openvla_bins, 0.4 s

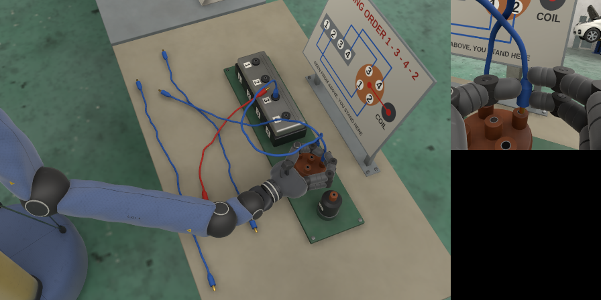R 278 12 1275, 82 -50 28, 57 67 -48, 6, tips 0 -16 157, 15 11 160, -15 14 160. Base. Camera 1251, -1 -52 -85

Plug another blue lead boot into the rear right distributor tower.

131 129 135 128 128 128 0 128 128 128 128 128 128 128 128 128 128 128 128
